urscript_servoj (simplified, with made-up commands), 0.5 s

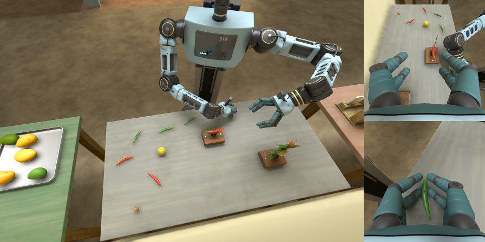R joints 31 1 -61 84 81 -82 15, 252 170 886, -59 58 -56, 70 71 0, 6, tips 19 -11 131, 19 12 131, -19 15 131, -19 -14 131. L joints 54 86 -44 116 125 -62 45, 452 229 1125, 28 -71 -64, -93 -36 0, 64, tips 19 40 131, 19 -40 131, -19 -40 131, -19 40 131. Torso joints 733. Base. Camera 889 -1 1719, -51 -11 -86, -21 98 0
right: servoj([0.5339, 0.0236, -1.0616, 1.4651, 1.4102, -1.4293, 0.2703])
right: rq_move(241)
right: set_thumb([0.019, -0.011, 0.131])
right: set_index([0.019, 0.012, 0.131])
right: set_middle([-0.019, 0.015, 0.131])
right: set_ring([-0.019, -0.014, 0.131])
left: servoj([0.9389, 1.4947, -0.7717, 2.0223, 2.1870, -1.0750, 0.7807])
left: rq_move(110)
left: set_thumb([0.019, 0.040, 0.131])
left: set_index([0.019, -0.040, 0.131])
left: set_middle([-0.019, -0.040, 0.131])
left: set_ring([-0.019, 0.040, 0.131])
set_torso([0.733])
set_base([0.000, 0.000, 0.0000])

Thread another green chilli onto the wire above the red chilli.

right: servoj([0.5310, 0.0208, -1.0650, 1.4690, 1.4051, -1.4247, 0.2753])
right: rq_move(255)
right: set_thumb([0.019, -0.004, 0.129])
right: set_index([0.019, 0.003, 0.128])
right: set_middle([-0.019, 0.009, 0.129])
right: set_ring([-0.019, -0.006, 0.129])
set_base([0.000, 0.000, 0.0001])
